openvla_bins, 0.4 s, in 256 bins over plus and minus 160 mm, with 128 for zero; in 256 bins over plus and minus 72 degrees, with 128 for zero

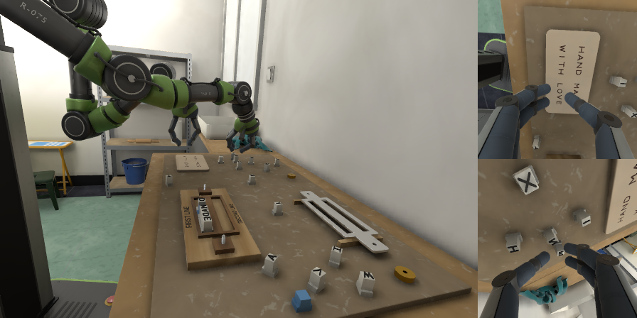R -5 -43 941, -29 68 67, -94 -32 -8, 21, tips 0 -20 145, 12 18 147, -12 19 147. L -196 -64 860, -8 96 27, 97 1 24, 22, tips 0 20 146, 12 -19 147, -12 -19 146. Base. Camera 1080, 7 -96 -27

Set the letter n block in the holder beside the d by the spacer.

128 129 128 128 128 128 43 128 128 128 128 128 128 128 128 128 128 128 128 128 128 128 43 128 128 128 128 128 128 128 128 128 128 128 128
